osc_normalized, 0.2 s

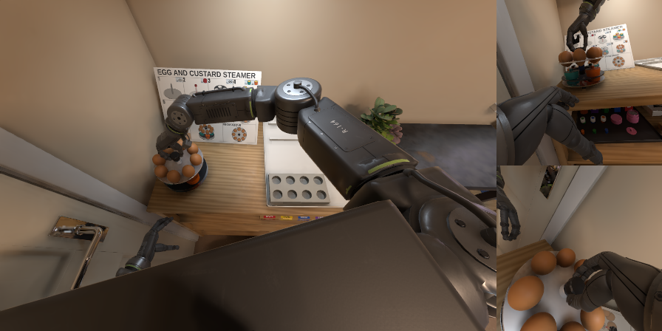R 497 153 137, 0 -3 -100, 10 99 -3, 26, tips 13 20 104, 20 58 106, 6 59 106, -8 34 54, -18 33 49. L 265 217 8, 27 -57 -77, -96 -9 -27, 81, tips 13 10 103, 18 -89 104, 3 -90 105, -11 -90 102, -24 -88 86. Base. Head -15 60. Camera 116 -16 631, 48 -13 -87, -26 -97 0

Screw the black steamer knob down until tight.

[-0.003, 0.002, -0.001, 0.000, 0.000, -0.572, 0.75, 0.001, 0.009, -0.007, 0.000, -0.008, -0.002, 0.000, -0.009, -0.003, 0.000, 0.001, -0.006, 0.006, 0.000, -0.006, 0.000, 0.000, 0.000, 0.000, 0.000, 0.000, -1.00, 0.000, 0.000, 0.000, 0.000, 0.000, 0.000, 0.000, 0.000, 0.000, 0.000, 0.000, 0.000, 0.000, 0.000, 0.000, 0.000, 0.000, 0.000, 0.000, 0.000]
